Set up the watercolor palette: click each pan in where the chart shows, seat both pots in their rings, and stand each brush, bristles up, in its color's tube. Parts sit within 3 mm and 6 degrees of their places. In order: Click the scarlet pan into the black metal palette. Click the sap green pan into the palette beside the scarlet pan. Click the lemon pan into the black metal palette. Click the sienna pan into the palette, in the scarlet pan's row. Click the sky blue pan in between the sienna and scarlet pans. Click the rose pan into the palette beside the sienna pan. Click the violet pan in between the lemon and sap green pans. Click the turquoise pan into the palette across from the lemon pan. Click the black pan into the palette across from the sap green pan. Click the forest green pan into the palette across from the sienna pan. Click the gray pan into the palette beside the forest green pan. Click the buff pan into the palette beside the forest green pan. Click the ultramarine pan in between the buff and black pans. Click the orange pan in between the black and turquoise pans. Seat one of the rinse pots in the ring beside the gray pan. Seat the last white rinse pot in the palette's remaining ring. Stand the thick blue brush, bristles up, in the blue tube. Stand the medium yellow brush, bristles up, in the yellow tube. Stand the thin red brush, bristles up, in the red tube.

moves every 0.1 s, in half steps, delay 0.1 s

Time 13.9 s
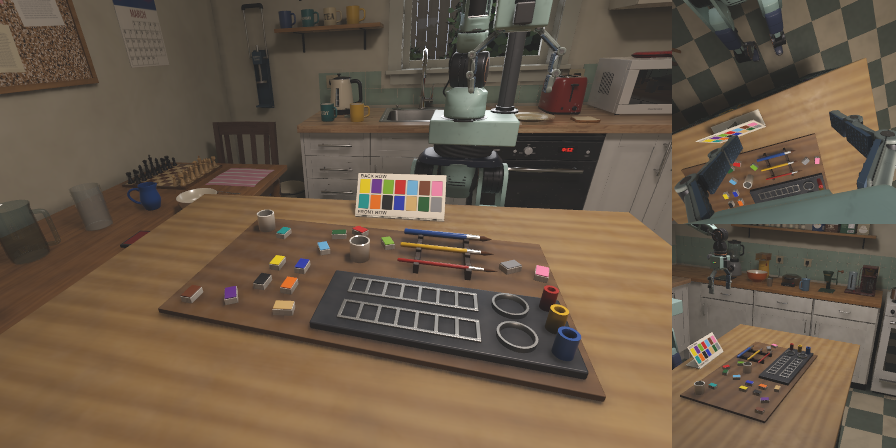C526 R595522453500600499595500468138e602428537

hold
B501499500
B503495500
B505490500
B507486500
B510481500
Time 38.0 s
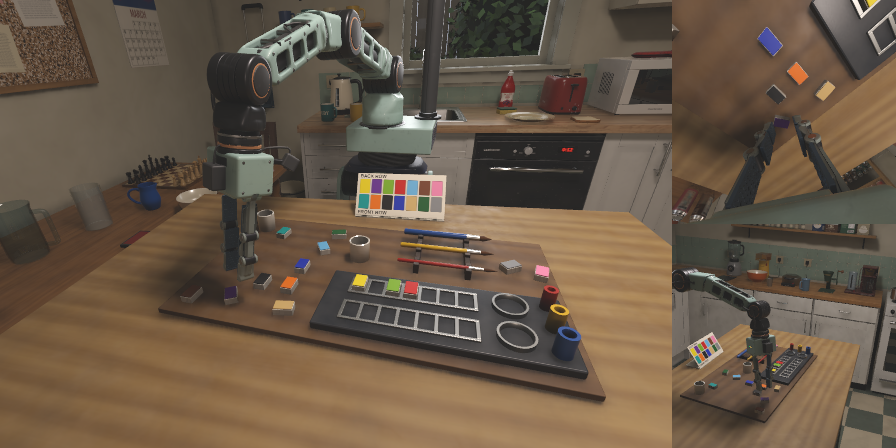C526 R456573371485598484573500432034e502491461

R407508502486442509497
R424518502489452506500
R445520500491464504500
R471514500493480503500
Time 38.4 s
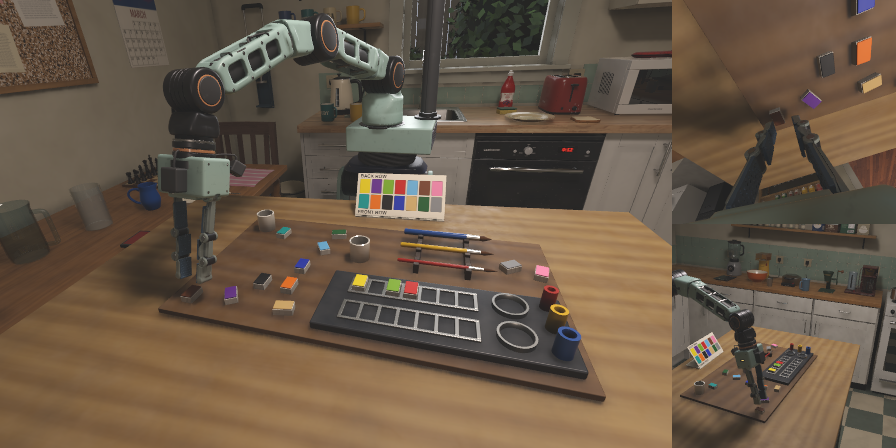C526 R437576372489595470594500465031e489493468

hold
hold
R502500498
R500502498
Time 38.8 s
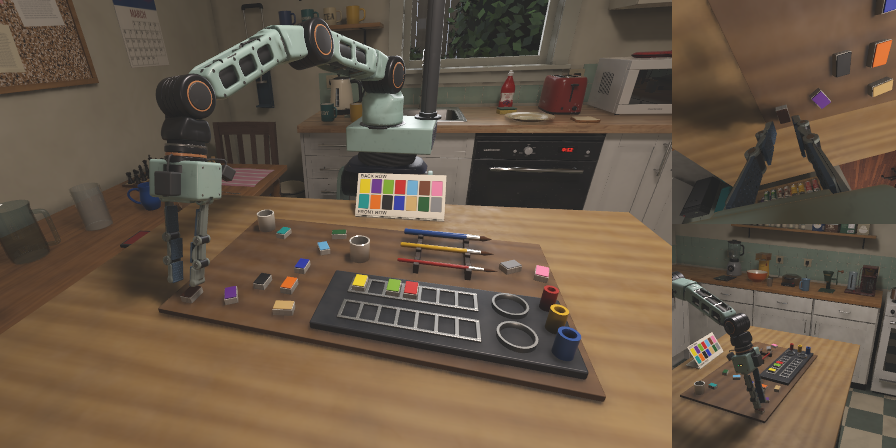C526 R435577372490594467596500470031e485495469

R501510496
R503520495
R503526497
R500524498
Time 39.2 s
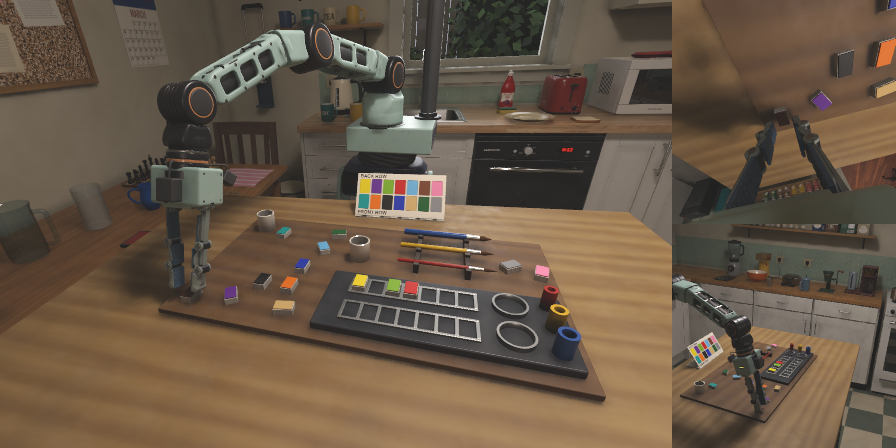C526 R435580371490594467596500470031e486497468

R500514500
R500506500
hold
R500500500500500500469
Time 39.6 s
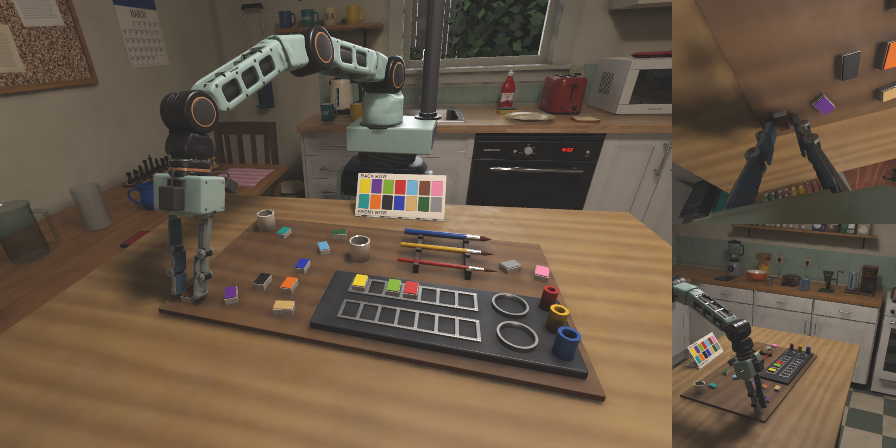C526 R435582371490594467595500470031e486499468

hold
hold
hold
hold
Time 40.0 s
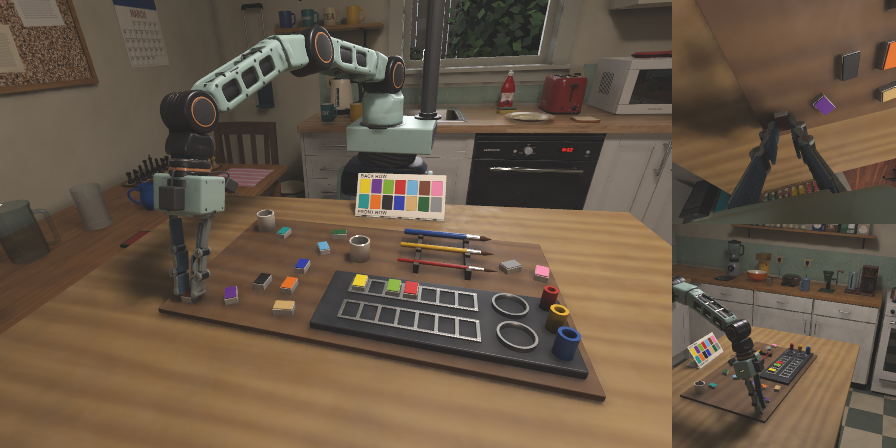C526 R435582371490594467595500470020e486499468

hold
R502496500
R515476499
R534454495
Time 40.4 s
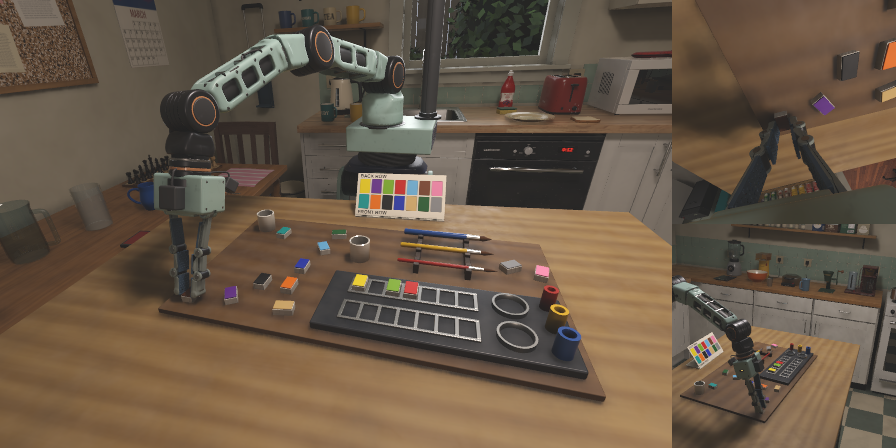C526 R436582371490594467595500470020e486498468

R567454492
R594470490
R611484487502500500500
R611490489
